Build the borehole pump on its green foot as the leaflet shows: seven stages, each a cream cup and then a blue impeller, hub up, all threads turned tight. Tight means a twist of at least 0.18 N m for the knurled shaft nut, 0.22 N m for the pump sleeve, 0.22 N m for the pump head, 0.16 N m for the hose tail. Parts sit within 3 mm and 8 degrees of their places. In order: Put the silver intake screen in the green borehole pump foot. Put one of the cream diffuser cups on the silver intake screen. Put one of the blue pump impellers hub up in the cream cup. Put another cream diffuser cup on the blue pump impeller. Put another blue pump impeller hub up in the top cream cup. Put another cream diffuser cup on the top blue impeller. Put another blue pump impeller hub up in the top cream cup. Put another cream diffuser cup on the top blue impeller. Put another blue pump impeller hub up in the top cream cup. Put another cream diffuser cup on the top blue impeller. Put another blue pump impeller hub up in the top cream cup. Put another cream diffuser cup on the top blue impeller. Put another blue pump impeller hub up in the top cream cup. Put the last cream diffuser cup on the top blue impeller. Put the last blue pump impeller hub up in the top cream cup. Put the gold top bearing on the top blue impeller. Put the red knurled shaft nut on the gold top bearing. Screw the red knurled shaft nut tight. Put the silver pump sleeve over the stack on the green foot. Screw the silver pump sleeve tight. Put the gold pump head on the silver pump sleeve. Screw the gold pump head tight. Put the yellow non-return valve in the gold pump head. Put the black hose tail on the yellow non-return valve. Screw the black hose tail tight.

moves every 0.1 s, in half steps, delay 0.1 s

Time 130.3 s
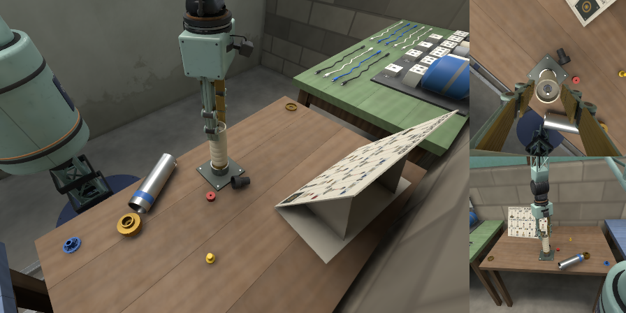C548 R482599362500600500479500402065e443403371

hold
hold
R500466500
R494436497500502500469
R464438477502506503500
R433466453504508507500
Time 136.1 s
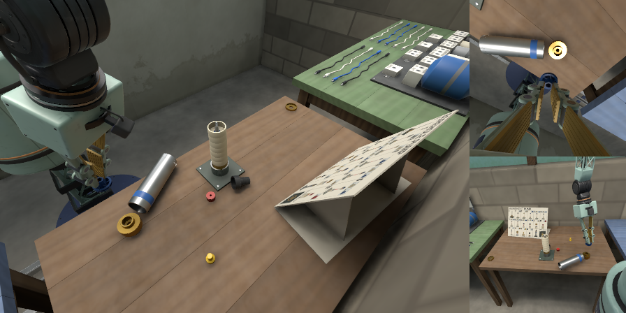C548 R419597322464593509470498405015e426403329

R586456555503480498500
R588462556503480498500
R588464559504480500500
R590470560504480500500
R592476559503480498500
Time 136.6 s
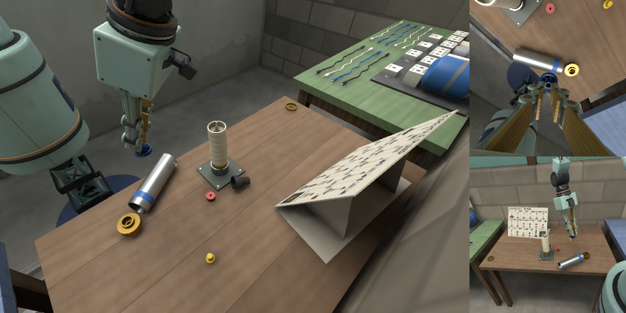C548 R445584339463593502491499400015e433397356

R593484560502478499500
R594492562502478499500
R596502561502478499500
R592512559503480496500
R582520553503482496500
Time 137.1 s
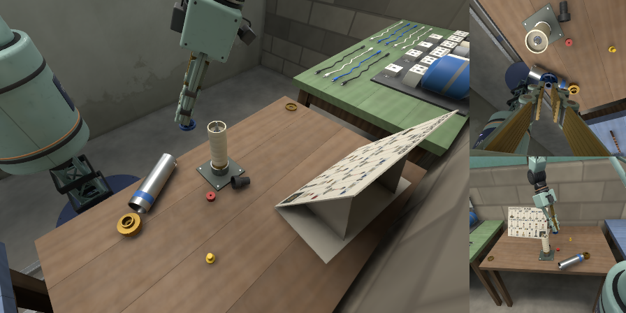C548 R470581355462592495512499401015e443402373

R566522544503486496500
R539514524503492496500
R514506508
hold
hold
